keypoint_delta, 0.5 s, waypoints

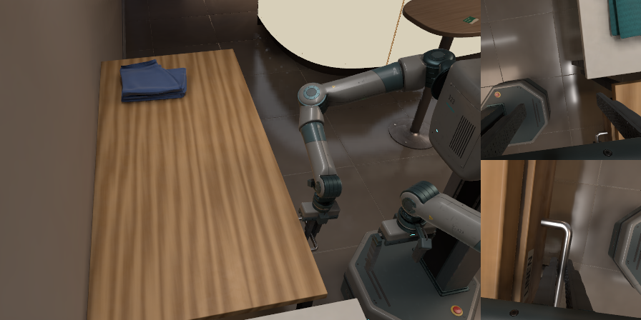R 255 1271 952, -13 99 -2, 97 13 21, 14. L 429 1025 684, 0 100 0, -98 0 -20, 128. Base. Camera 1972, 0 68 73, 100 0 0

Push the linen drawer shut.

R492500497505501501491499498 L500500500 B500500500
